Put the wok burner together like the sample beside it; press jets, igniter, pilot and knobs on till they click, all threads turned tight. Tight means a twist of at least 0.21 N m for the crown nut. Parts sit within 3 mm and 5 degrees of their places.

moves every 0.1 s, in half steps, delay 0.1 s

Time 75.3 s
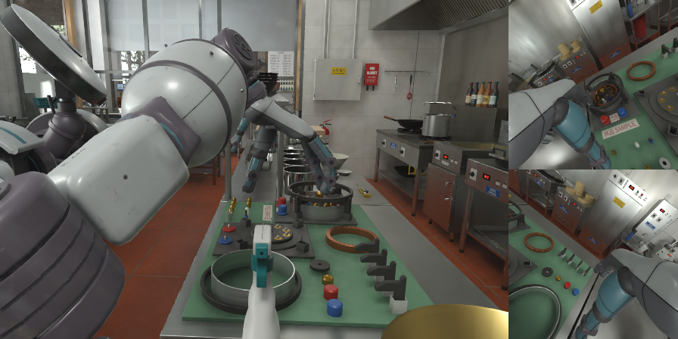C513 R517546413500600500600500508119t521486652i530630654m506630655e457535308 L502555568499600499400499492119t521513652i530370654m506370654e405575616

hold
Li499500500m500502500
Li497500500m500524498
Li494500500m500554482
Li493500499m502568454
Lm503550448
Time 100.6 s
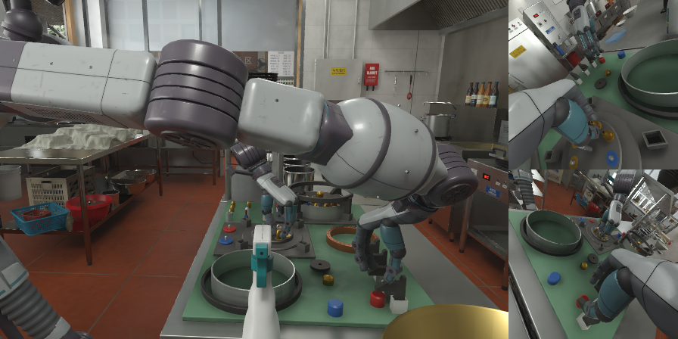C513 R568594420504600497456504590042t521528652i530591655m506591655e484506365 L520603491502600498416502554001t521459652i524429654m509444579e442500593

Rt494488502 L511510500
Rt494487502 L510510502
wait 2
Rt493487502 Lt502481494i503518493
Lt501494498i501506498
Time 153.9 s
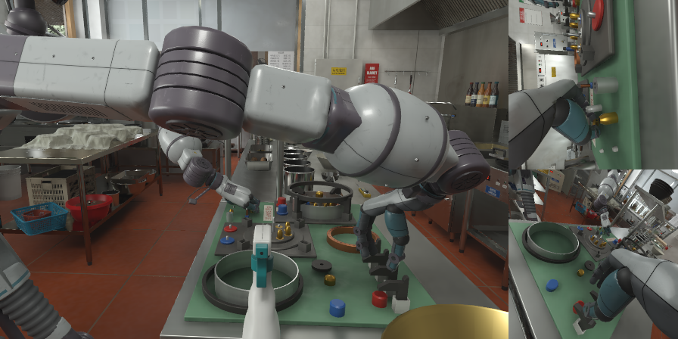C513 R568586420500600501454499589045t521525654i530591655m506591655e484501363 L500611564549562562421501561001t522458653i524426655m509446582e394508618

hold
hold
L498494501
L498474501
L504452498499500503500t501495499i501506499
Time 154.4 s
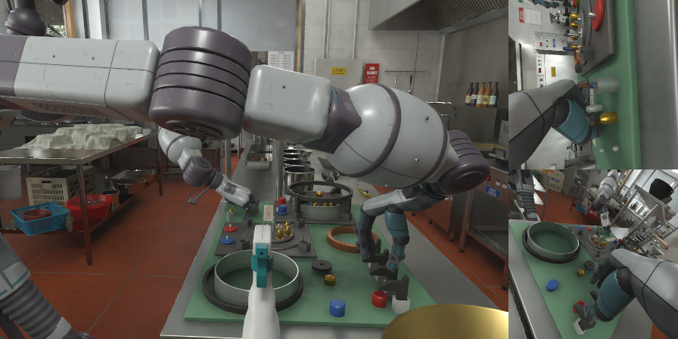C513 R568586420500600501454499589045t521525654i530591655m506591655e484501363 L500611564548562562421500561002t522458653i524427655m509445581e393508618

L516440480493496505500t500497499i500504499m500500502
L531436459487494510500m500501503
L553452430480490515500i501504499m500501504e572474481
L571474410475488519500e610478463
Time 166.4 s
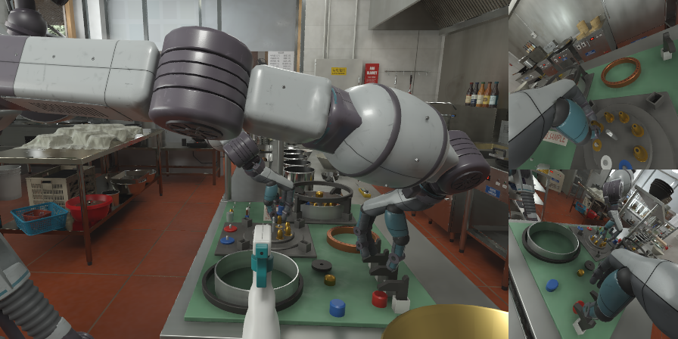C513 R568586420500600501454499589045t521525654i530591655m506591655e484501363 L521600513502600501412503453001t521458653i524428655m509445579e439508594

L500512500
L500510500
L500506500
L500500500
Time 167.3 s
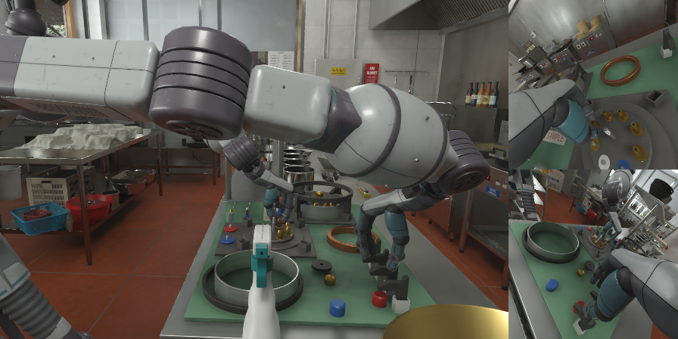C513 R568586420500600501454499589045t521525654i530591655m506591655e484501363 L521602513502600501412503453001t521458653i524428655m509445579e439509593

Lt502489497i502511496m500499499
L500502500t501495499i501505499m500499500
Lt500501500i500499500m500501500
Lm500501501
L498500501t500501500i500499500
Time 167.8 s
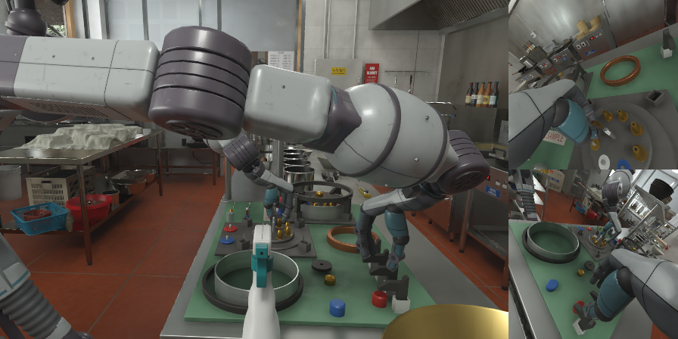C513 R568586420500600501454499589045t521525654i530591655m506591655e484501363 L521602513502600501412503453003t521459653i524427655m509445579e439509593

hold
L500494500t500502500i499498500
L500486500t500506500i499493500m500500502
L500474500t500509500i498491499m500499505
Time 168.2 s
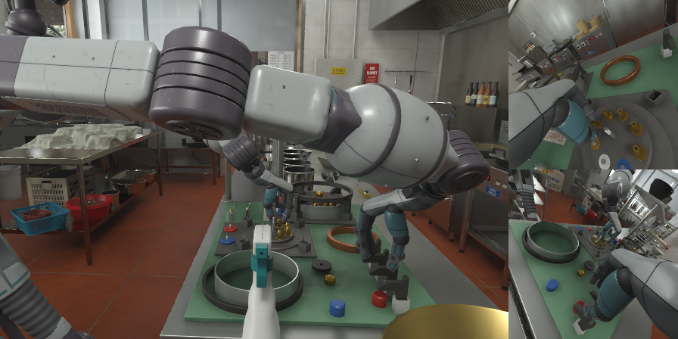C513 R568586420500600501454499589045t521525654i530591655m506591655e484501363 L521602513502600501412502453005t521461653i524425655m509445579e439509594

L498468501t500506500i499493500m500500505
L495474498499500503500t500502500m499501509
L490486498498500505500m499501507
Lm500500506
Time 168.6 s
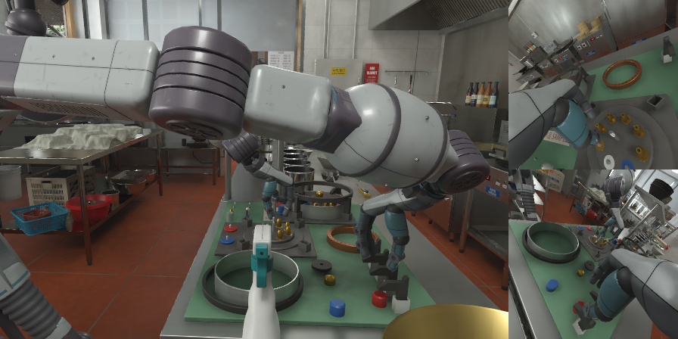C513 R568586420500600501454499589045t521525654i530591655m506591655e484501363 L520596513502600501412502453016t521468653i523417655m509446585e438507595

L498500501499500503500
Lm500499503
hold
Lt500498500i500503500
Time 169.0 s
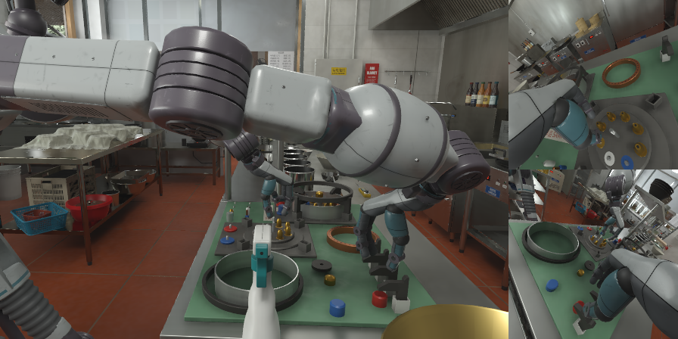C513 R568586420500600501454499589045t521525654i530591655m506591655e484501363 L519596513499600500412499453016t521467653i523416655m509446592e438506595

Lt500495500i501506500
L502502499i501507500
Lt500496500i501507500
Lt500496500i501506500
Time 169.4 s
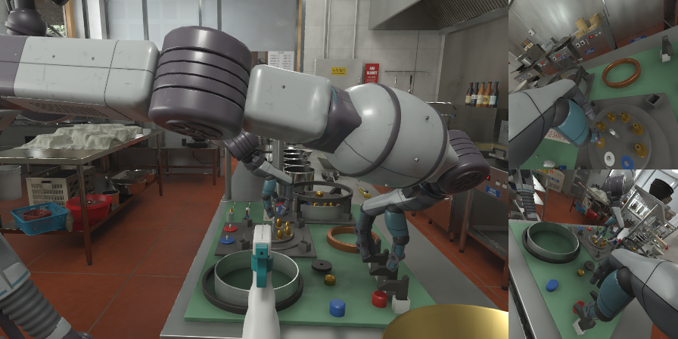C513 R568586420500600501454499589045t521525654i530591655m506591655e484501363 L520596513499600500412499453009t521463653i524422655m508445593e438506595

Lt500496500i501506500
Lt500496500i501506500
Lt500496500i501506500
Lt500496500i501506500
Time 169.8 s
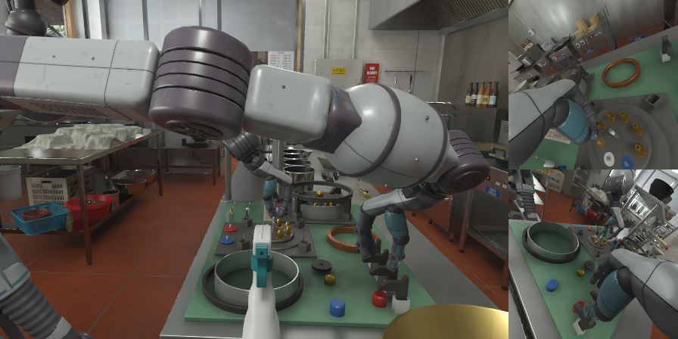C513 R568586420500600501454499589045t521525654i530591655m506591655e484501363 L520596513499600500412499453001t522459653i525429655m508445593e438506595

Lt500495500i500505500
Lt500495500
Lt500495500
Lt500495500
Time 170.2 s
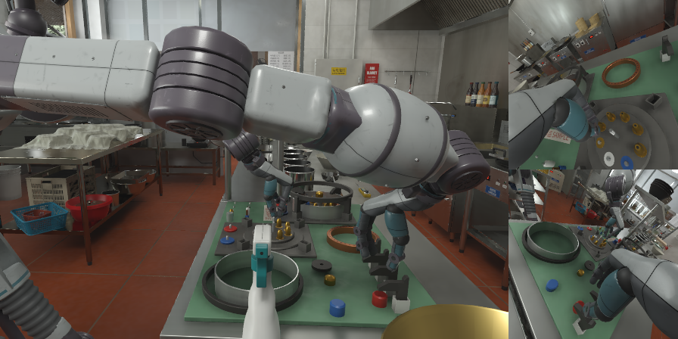C513 R568586420500600501454499589045t521525654i530591655m506591655e484501363 L520596513499600500412499453000t522454653i525436655m508445593e438506595

Lt500498499i500501499
Lt500497499i500502500m500500498
L500502500t500498499i500501500
L500508500t500496499i500501500
L500518500t500495499i500504499m500501497
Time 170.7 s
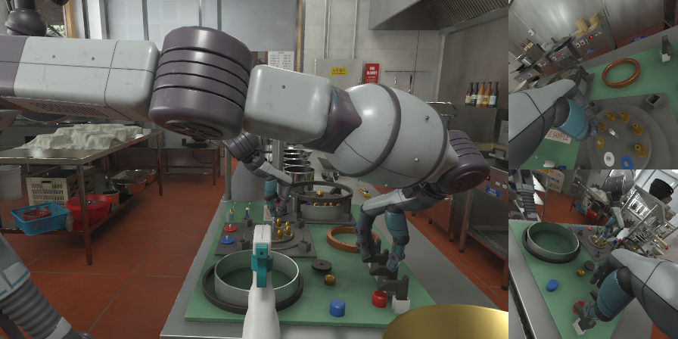C513 R568586420500600501454499589045t521525654i530591655m506591655e484501363 L520596513499600500412499453000t521453653i525435655m508445592e438506595

L500528500i501504499m500500496e503508497
L498536501m500500496e505510496
L496546500i501506498e504518494
L496548500m500500498e504520494
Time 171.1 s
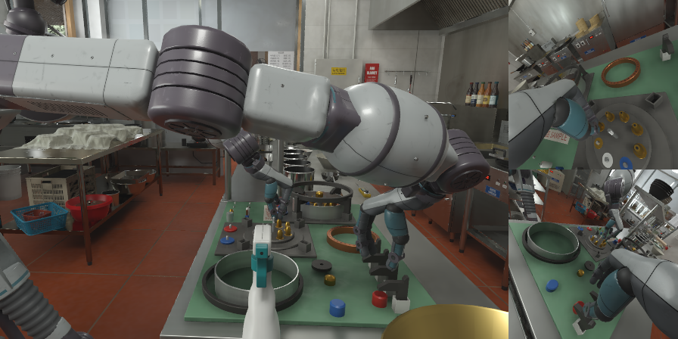C513 R567585420500600501454499589045t521525654i530591655m506591655e484501363 L520598513501600500412501453000t521453654i525437655m508445588e439507594

L496544500t500495498i501504498
L495530498t500496498
L493512499i501503499
L495498498
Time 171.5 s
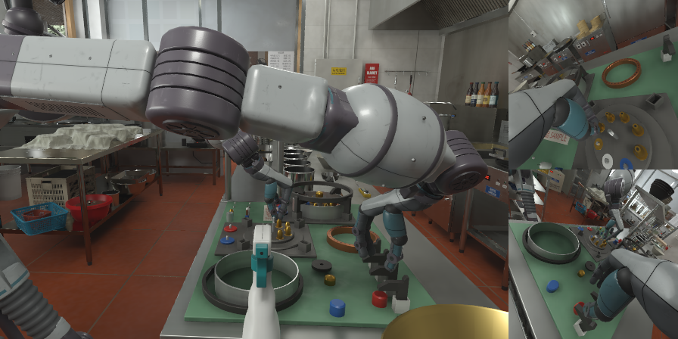C513 R567586420500600501454499589045t521525654i530591655m506591655e484502364 L520598513502600500412501453000t521453653i525437654m508445586e438507594

L496486500
L497484499
Li500502499
Li500501500
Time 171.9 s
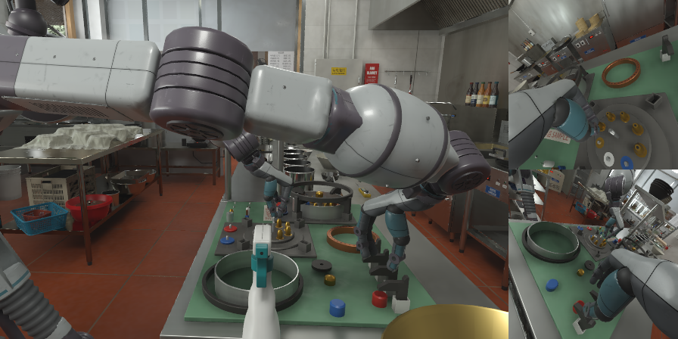C513 R568586420500600501454499589045t521525654i530591655m506591655e484501363 L520596513500600500412500453000t521453653i526437655m508445586e438507595

hold
hold
hold
L500502500t500499500i500500499
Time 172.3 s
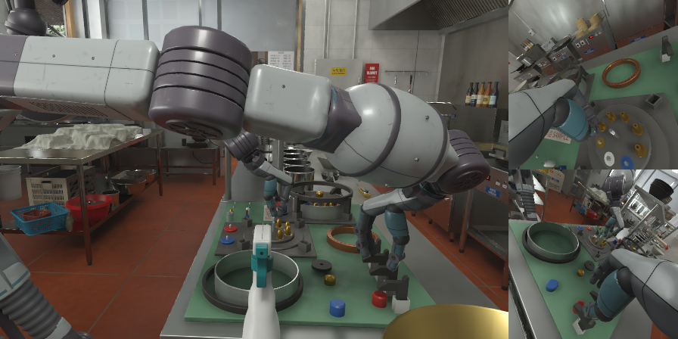C513 R568586420500600501454499589045t521525654i530591655m506591655e484501363 L520596513500600500412499453000t521452653i526435655m508445586e438506595

Lt500507500i499491501m500500503
L498484501t500515500i497481501m500500506e499486503
L495466504t500516500i497480500m500500507e493478509
L478466524500496500500i498487499e473480524
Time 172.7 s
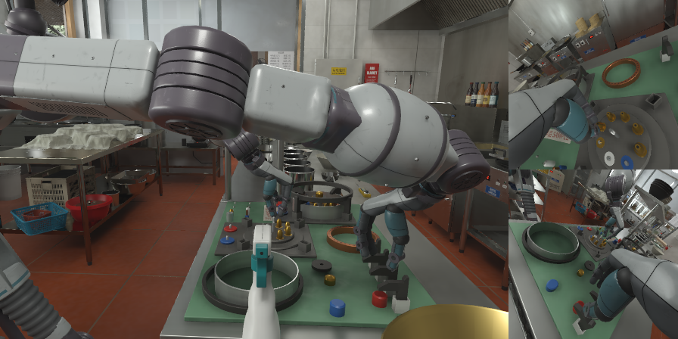C513 R568586420500600501454499589045t521525654i530591655m506591655e484501363 L519595513499600500412499453001t521458653i525428656m508446588e438506595

L453484550500494500500e448490541
L436500570501490497500e428498551
L426516583501486497500t501500500e420504553
L422522584502484499500e417506550
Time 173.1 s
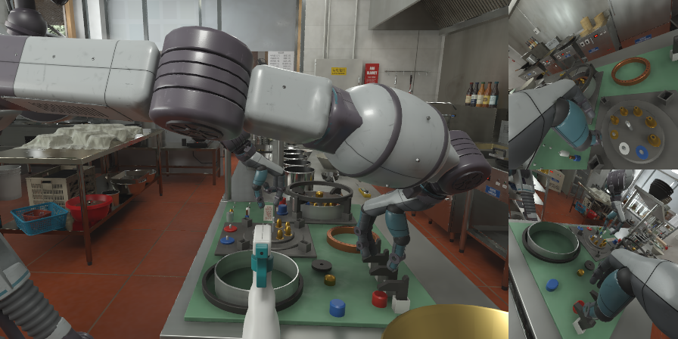C513 R568586420500600501454499589045t521525654i530591655m506591655e484501363 L511590522501600500414501449018t521469653i523415655m508445593e428503603

L424522583502482499500e413506547
L426520583502482499500e410504544
L423522582502484499500e408504538
L428524577502486499500e412504532
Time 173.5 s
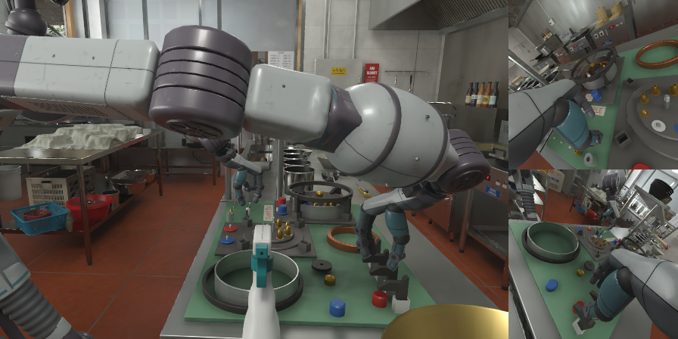C513 R568586420500600501454499589045t521525654i530591655m506591655e484501363 L495595540502600501421502439018t521469653i523415655m508445593e409504613

L436524570502488499500e418500527
L453532550
L477530527502496499500
L491520510
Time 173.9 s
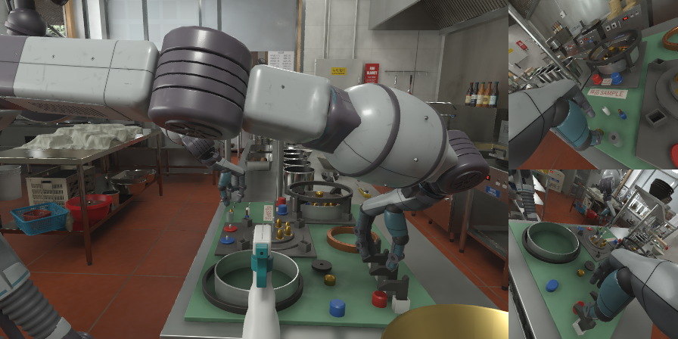C513 R567586421500600501454499589045t521525654i530591655m506591655e484502363 L482600555503600502426504433018t521469653i523415655m508445593e392505619

L499508503
hold
L500500500
L500504500
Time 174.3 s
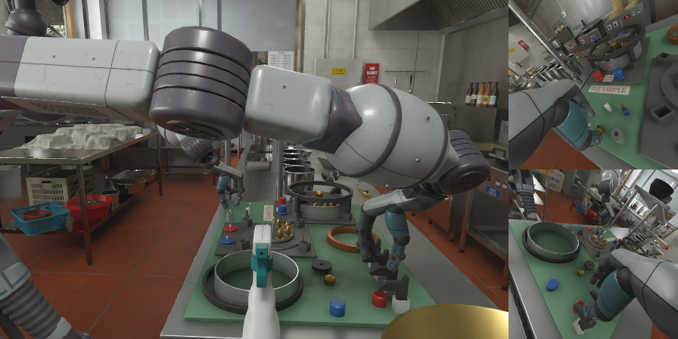C513 R568586420500600501454499589045t521525654i530591655m506591655e484501363 L481603556503600503427504432018t521469653i523415655m508445593e391505619

L500518500t500496500i500504500
L502532499
L501534497
L499526498t500497500i501504500
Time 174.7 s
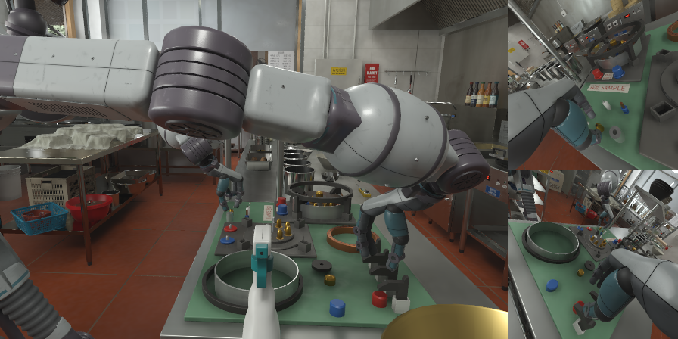C513 R568586420500600501454499589045t521525654i530591655m506591655e484501363 L481606556503600503427504432014t522466653i523418655m508445593e392507619

L498512501t500497500
Li501504500
L500500500t500497500i500504500
Lt500497500
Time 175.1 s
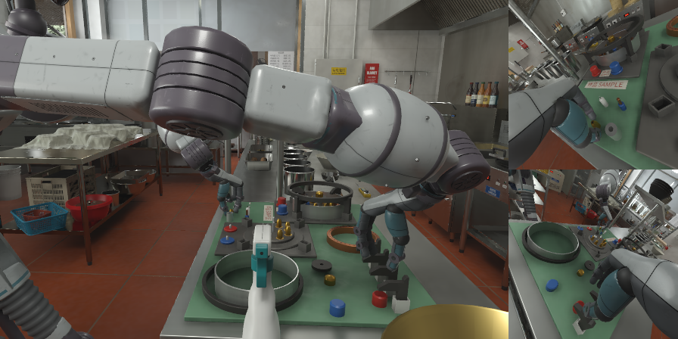C513 R568586420500600501454499589045t521525654i530591655m506591655e484501363 L481609556503600503427504432009t522463653i524422655m508445593e394508619

Lt500497500i500503500
Lt499497500i500504500
Lt499497500
Lt500501500i500500499
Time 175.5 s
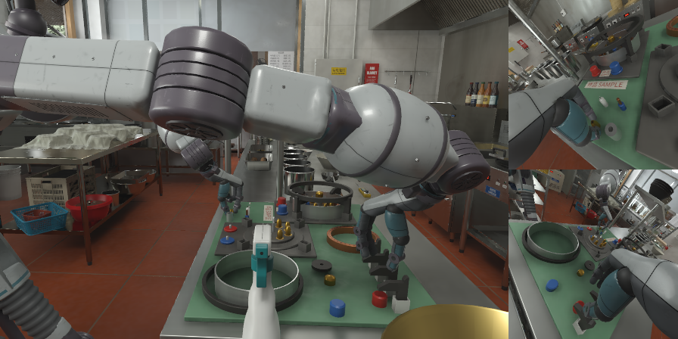C513 R568586420500600501454499589045t521525654i530591655m506591655e484501363 L481610556503600503427504432004t522460653i524425655m508445593e394508619

Lt501496499i501504498m500500498
L500498500t502491497i502509497m500501496
L500492500t502487497i502512497
L502472499498498501500m500500496
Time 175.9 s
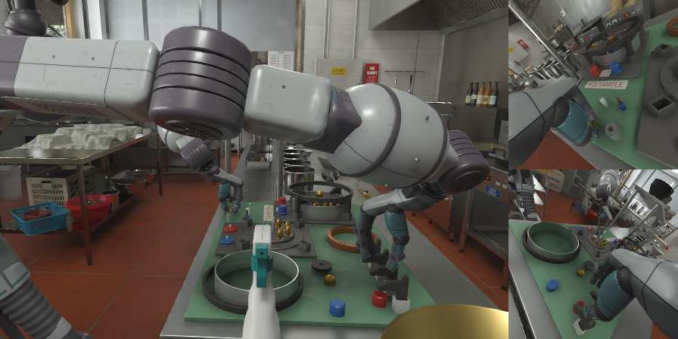C513 R568586420500600501454499589045t521525654i530591655m506591655e484501363 L481609556503600503427504432003t521459653i524427654m508445591e394508619

L506452493498496501500t501489497m500500496e504482498
L523444467500488500500i501511496m500500496
L546450438499480503500m500500496
L564468415500470504500m500500496
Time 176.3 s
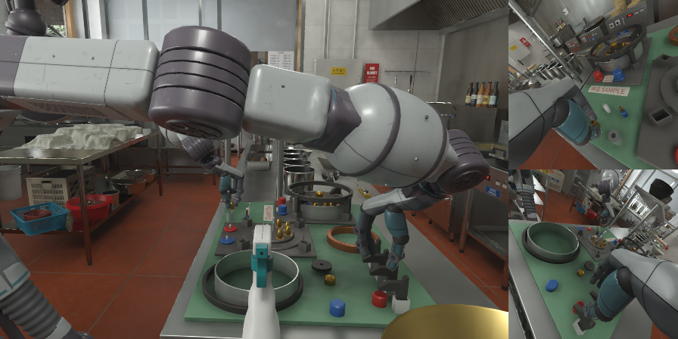C513 R567586421500600501454499589045t521525654i530591655m506591655e484501363 L483601553503600502430504429001t521458653i524427655m509446586e396505618

L576482401499464503500e658512426
L578490396499460503500t502489497m500500496e658516411
L576490397499460503500e644520403
L570494402499466503500e624524403
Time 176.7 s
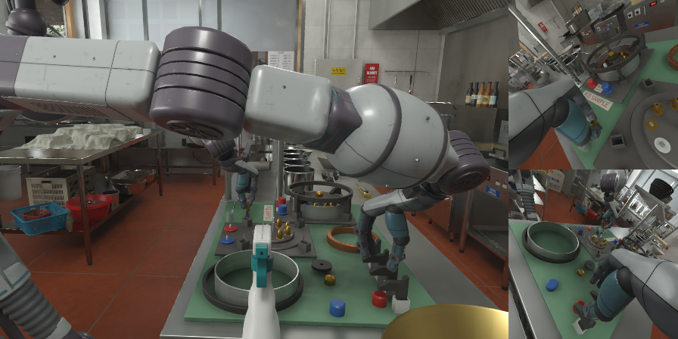C513 R568586420500600501454499589045t521525654i530591655m506591655e484501363 L497596534501600501450502414001t521458653i524427654m509446582e426508604

L563498411498472501500m500499498e600522411
L547510435498480501500e567520431
L530522462500490500500
L512520486500496500500
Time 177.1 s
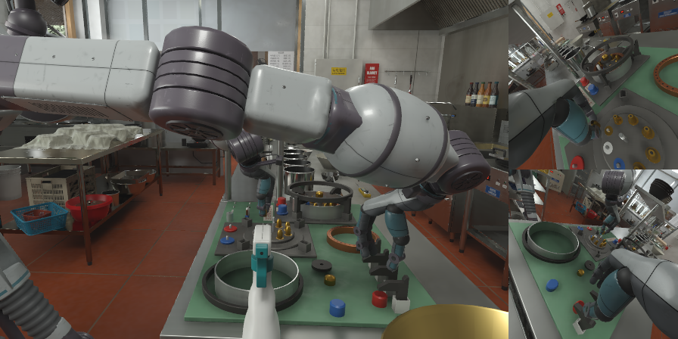C513 R568586420500600501454499589045t521525654i530591655m506591655e484501363 L510596516500600500469500405002t521458653i524428654m509445579e447513586

L501510497
hold
hold
L500506500504500498500t502486496i502513496
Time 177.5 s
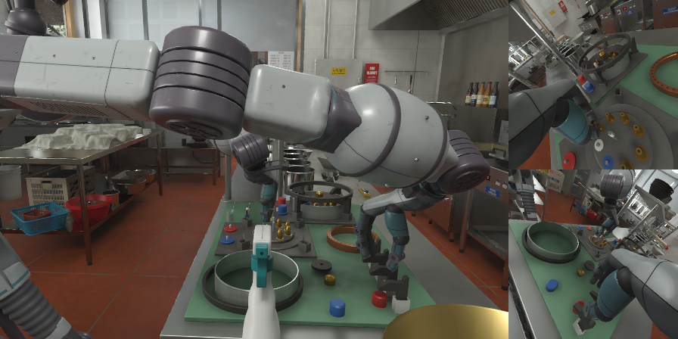C513 R568586421500600501454499589045t521525654i530591655m506591655e484501363 L512598514499600500471500404002t521458653i524428654m509445579e449514583

L501514497506502498500t504478492i504521492
L501518497t504476491i504523491
L500518500502500499500t504476491
L498522501i504524491
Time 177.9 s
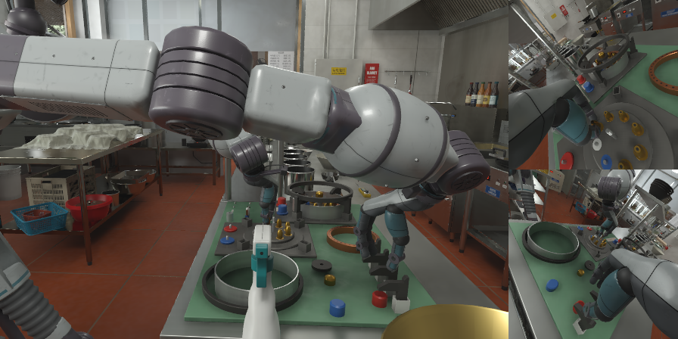C513 R568586420500600501454499589045t521525654i530591655m506591655e484501363 L512601513500600502470502405001t522457652i525428654m509445579e450516582

L498528501
L500532500
L501540502t502478492i502525490e504514494
L502538504
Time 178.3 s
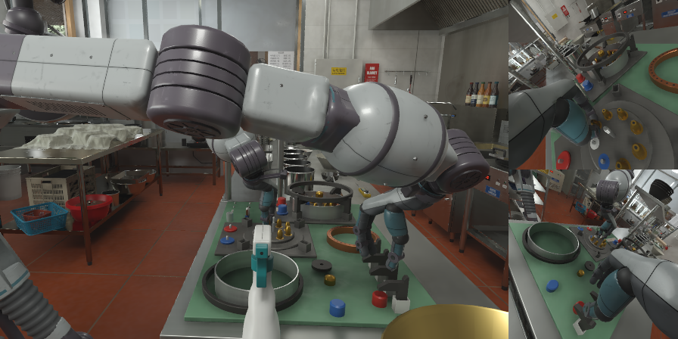C513 R567585420500600501454499589045t521525654i530591655m506591655e484501363 L511603513501600503471503404000t522456652i527427655m509445579e450518581

L499532503
L497522503
L497510503
L497504503
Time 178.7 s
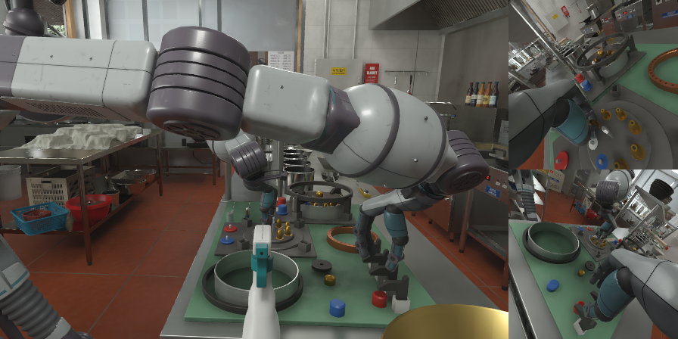C513 R567586420500600501454499589045t521525654i530591655m506591655e484502363 L512604513502600503471503404000t519456652i524428655m509445579e450517581

L499500503
L499498503
hold
hold
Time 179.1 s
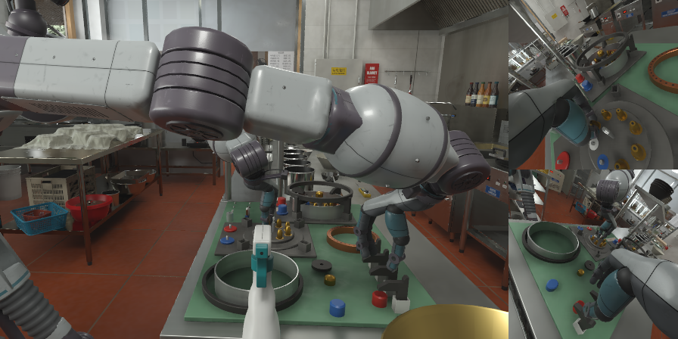C513 R568586420500600501454499589045t521525654i530591655m506591655e484501363 L512603513501600503470503405001t519458652i524428655m509445579e450517581

hold
L498502501t503482494i503517493
L498500501t501494498i501506498
L496484502t500501500i500499500
L496466506e496478510
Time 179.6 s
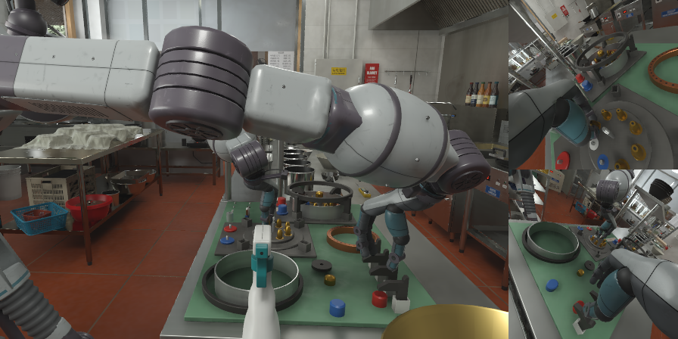C513 R568586420500600501454499589045t521525654i530591655m506591655e484501363 L512603513501600503470503405002t519458652i524428655m509445579e450517581

L488458529500504500500t500501500e478468531
L476466558500508500500i500499500e455468553
L465484584500514500500t501505500i499494500m500501506e429474575
L461492599500518500500t501508501i498490500m500501505e411474582
